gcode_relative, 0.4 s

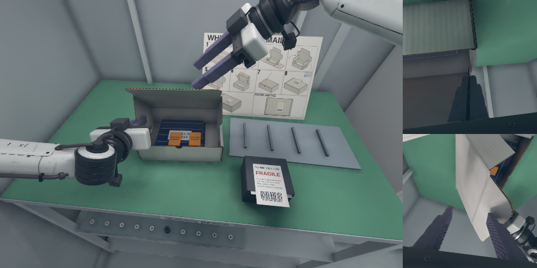R 565 6 1135, 15 70 -70, -98 3 -18, 66. L 558 185 981, 90 -1 -44, -1 100 -3, 2. Base. Head 0 48. Camera 149 0 1371, 67 0 -74, 0 -100 0

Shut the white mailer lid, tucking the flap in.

T1 G91 G1 X-18.4 Y20.1 Z-35.2 A0.0 B0.0 C0.0 S66.4
T2 G91 G1 X0.5 Y-0.1 Z-0.2 A0.1 B-0.2 C0.1 S0.0
